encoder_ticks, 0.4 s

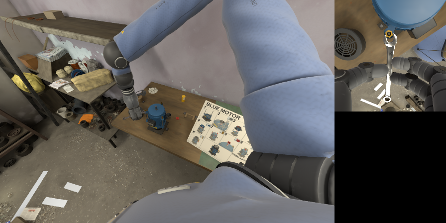R joints 117 18 -120 122 -60 12 5, 604 1 174, 0 0 -100, -100 -9 0, 3, tips 0 -14 159, 15 11 161, -15 11 161. Torso joints 747. Base. Head -20 49. Camera 130 -30 710, 61 -22 -76, -34 -94 0
3383,2250,688,3430,1371,2181,2105,3,0,-14,159,15,11,161,-15,11,161,747,0,0,2048,1823,2605

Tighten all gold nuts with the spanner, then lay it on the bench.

3384,2258,685,3430,1370,2181,2096,0,0,-11,157,15,8,159,-15,9,160,747,0,0,2048,1824,2604
